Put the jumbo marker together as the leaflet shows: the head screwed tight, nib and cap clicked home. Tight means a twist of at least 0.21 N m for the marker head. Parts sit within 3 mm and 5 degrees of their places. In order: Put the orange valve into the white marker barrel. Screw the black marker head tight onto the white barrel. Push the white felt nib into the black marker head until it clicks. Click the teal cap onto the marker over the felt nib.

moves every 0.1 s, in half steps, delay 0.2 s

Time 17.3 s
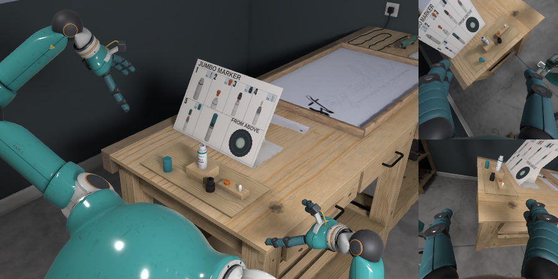C531 R549697474446538575572475565126t500425646i512574647m488574647e573734384 L441630537547583532506533406126t500575645i512426647m488426647e362629492

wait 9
L500502500t500499500i500501500m500501500
L500510502t500491500i500509500m500509500
L503520504500498498500t500488500i500512500m500512500
L503534508t500489500i500511500m500511500
L506546511499498496500t500491500i500511500m500511500e486524500
L514556514499496494500t500493500i500511500m500511500e484528504
L526562517501494492500t500494500i500511500m500511500
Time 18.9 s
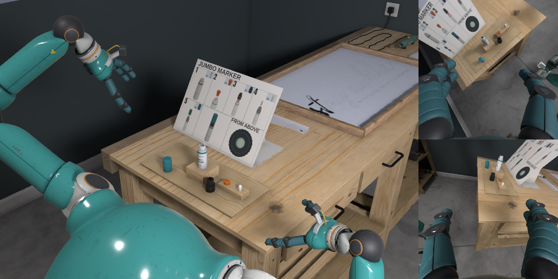C531 R549697474446538575572475565126t500425646i512574647m488574647e573734384 L442633537547582532507533406112t500566646i512436647m488436647e360631491

L537562519503494490500t500494500i500511500m500511500
L545560518502494488500t500494499i500511497m500511497
L553554517502494488500t500493499i500511493m500511493
L557548519502494488500t500492500i500512488m500512488
L559544518500492488500t500491497i500512486m500512486
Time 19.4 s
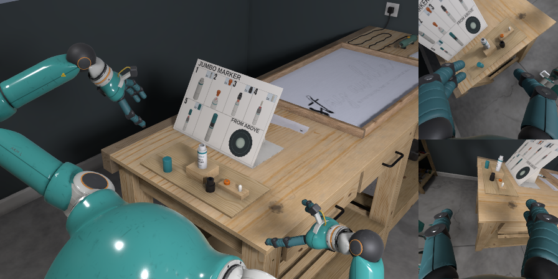C531 R549697474446538575572475565126t500425646i512574647m488574647e573733384 L450651542552578535514533407084t500554646i512453646m488453646e358635491

L563542516501494490500t500491494i500511490m500511490
L565540516499494492500t500491491i500511495m500511495
L565538518495494495500t500489488i500510498m500510498
L567536517492494501500t500489489i500505499m500505499
L567536517489492508500t500491493i500505500m500505500
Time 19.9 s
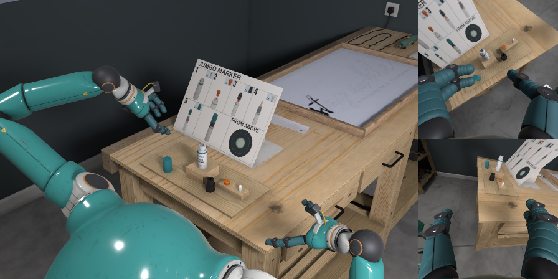C531 R549697474446538575572475565126t500425646i512574647m488574647e573733384 L467663547557572539523531408052t500541640i512472631m488472631e363634502

L565534518484492514500t500493497i500504500m500504500e605592638
L563534518480492519500t500494499
L564532514477494525500t500495500
L562538514476494529500e625526562
L560540514476494529500t500493498i500504498m500504498e621516543
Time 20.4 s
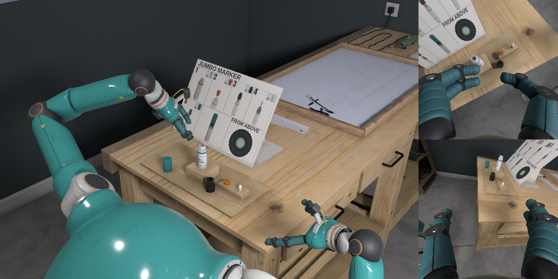C531 R549697474446538575572475565126t500425646i512574647m488574647e573734384 L485672551548582532527522406030t500527629i512480630m488480630e387653534

L558542513478494529500t500496500i500501500m500501500e613516530
L556548511478494531500t500495498i500504499m500504499e605510518
L552550509480494529500t500500501i500498501m500498501e594496508
L545560508481494527500t500500501e577498502
L540566509483496522500i500498501m500498501e568502499
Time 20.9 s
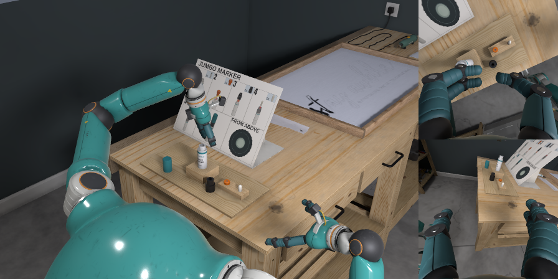C531 R549697474446538575572475565126t500425646i512574647m488574647e573733384 L499683554524596516527509404021t500520629i512482630m488482630e419658546

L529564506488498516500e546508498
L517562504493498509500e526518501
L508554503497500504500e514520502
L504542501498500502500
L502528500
